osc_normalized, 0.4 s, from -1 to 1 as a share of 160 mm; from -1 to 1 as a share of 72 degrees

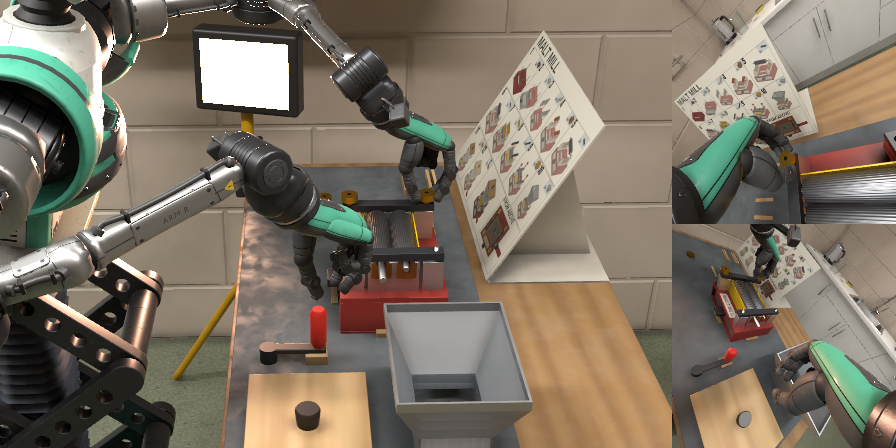R 415 -270 203, 0 0 -100, 82 57 0, 18, tips 15 31 124, 23 63 125, 6 64 125, -10 40 66, -21 39 60. L 571 68 147, 0 -1 -100, -95 -31 1, 17, tips 16 -31 124, 23 -62 125, 5 -63 124, -10 -40 60, -21 -39 54. Base. Camera 385 -1299 858, 3 87 -49, 100 -4 0

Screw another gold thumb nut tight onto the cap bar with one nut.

[0.000, 0.000, 0.000, 0.000, 0.000, 0.000, 0.62, 0.000, 0.000, 0.000, 0.000, 0.000, 0.000, 0.000, 0.000, 0.000, 0.000, 0.000, 0.000, 0.000, 0.000, 0.000, -0.004, -0.006, 0.003, 0.000, -0.008, -0.617, 0.96, -0.006, 0.001, 0.002, 0.000, 0.000, 0.000, 0.000, 0.000, 0.000, 0.000, -0.003, -0.008, -0.006, -0.005, -0.020, 0.000, 0.000, 0.000]
